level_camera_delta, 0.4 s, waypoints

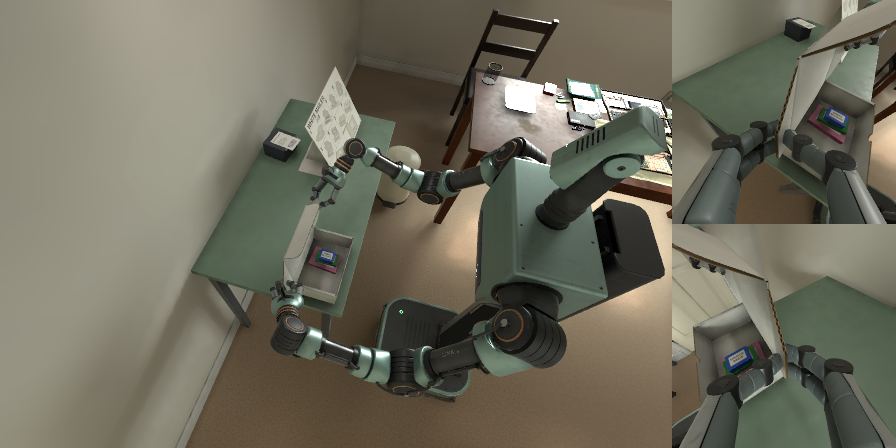R -20 939 677, -52 60 -60, -70 10 71, 0, tips 0 -8 144, 12 5 146, -12 7 146. L -106 940 371, -13 60 79, 96 -11 24, 0, tips 0 5 145, 12 -7 146, -12 -10 146. Base. Camera 1906, 4 84 53, 100 -5 0

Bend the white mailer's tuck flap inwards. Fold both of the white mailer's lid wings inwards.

R516496476490532493500t500520489i500481489m500484492 L526496512504467489500t500479488i500517491m500518491 B500500500
